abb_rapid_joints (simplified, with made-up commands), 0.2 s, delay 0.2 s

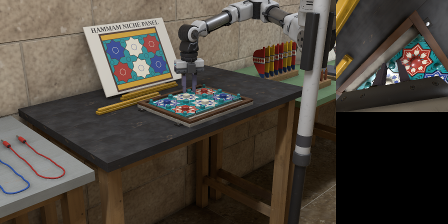R joints 15 103 -99 113 -81 77 -64, 589 296 36, 0 0 -100, -35 -94 0, 28. Torso joints 618. Base. Camera -694 1164 504, 81 -48 -34, -52 -85 -2
MoveAbsJ [14.8,103.4,-98.8,112.7,-80.9,77.2,-64.0], v10, fine, tool0;
g_MoveTo 27.9;
Set_torso [617.6];
Set_base [0.0,0.0,0.0];

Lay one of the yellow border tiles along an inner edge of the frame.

MoveAbsJ [10.9,105.3,-96.6,107.8,-77.4,79.4,-58.2], v200, fine, tool0;
Set_base [0.0,0.2,0.0];
